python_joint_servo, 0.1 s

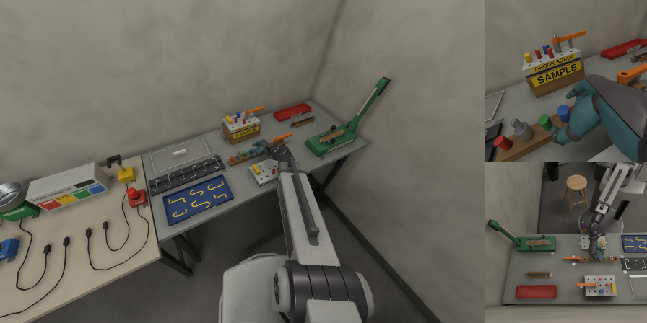R joints 5 75 43 57 -36 -8, 703 80 54, 21 73 -65, 96 -27 0, 39, tips 15 7 122, 15 88 122, 6 36 87, -9 31 79, -18 32 70. Torso joints 590. Base. Camera 30 167 784, 63 -3 -78, -5 -100 0
arm.servo_j([0.092, 1.305, 0.043, 0.997, -0.623, -0.145])
arm.gripper.move(0.039)
arm.move_thumb(0.015, 0.007, 0.122)
arm.move_index(0.015, 0.088, 0.122)
arm.move_middle(0.006, 0.036, 0.087)
arm.move_ring(-0.009, 0.031, 0.079)
arm.move_little(-0.018, 0.032, 0.070)
torso.move(0.590)
base.move(0.000, 0.000, 0.000)

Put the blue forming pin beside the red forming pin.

arm.servo_j([0.091, 1.295, 0.045, 1.007, -0.616, -0.159])
arm.move_index(0.015, 0.087, 0.123)
arm.move_ring(-0.009, 0.032, 0.078)
